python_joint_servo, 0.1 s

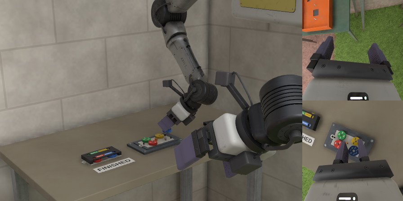R joints 13 66 -102 117 -27 -88 -32, 157 -422 67, 53 -51 -68, -69 -72 0, 28. L joints -6 22 15 121 69 -90 98, 395 281 263, 35 -68 -65, -92 -12 -37, 94. Torso joints 616. Base. Camera 728 868 566, -36 -89 -28, -92 38 -3
right.servo_j([0.230, 1.153, -1.776, 2.040, -0.473, -1.541, -0.563])
right.gripper.move(0.028)
left.servo_j([-0.103, 0.376, 0.260, 2.109, 1.199, -1.578, 1.714])
left.gripper.move(0.094)
torso.move(0.616)
base.move(0.000, 0.000, 0.000)

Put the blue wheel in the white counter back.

right.servo_j([0.240, 1.161, -1.805, 2.019, -0.558, -1.474, -0.613])
right.gripper.move(0.020)
